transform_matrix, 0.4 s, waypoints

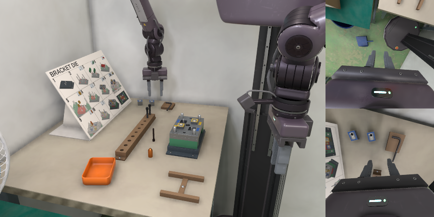R -88 -530 88, 0 1 -100, -62 78 1, 44. L 299 138 185, 1 0 -100, -86 -50 0, 24. Camera 841 251 531, -72 -57 -39, -62 79 -1
right matrix: -0.782 -0.623 -0.003 -0.088 -0.623 0.782 0.006 -0.530 -0.002 0.007 -1.000 0.088; gripper: 0.044
left matrix: 0.504 -0.864 0.005 0.299 -0.864 -0.504 -0.002 0.138 0.005 -0.003 -1.000 0.185; gripper: 0.024

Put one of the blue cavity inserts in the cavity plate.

right matrix: -0.747 -0.665 -0.004 -0.127 -0.665 0.747 0.000 -0.586 0.003 0.002 -1.000 0.063
left matrix: 0.504 -0.863 0.005 0.298 -0.863 -0.504 -0.004 0.138 0.006 -0.003 -1.000 0.185
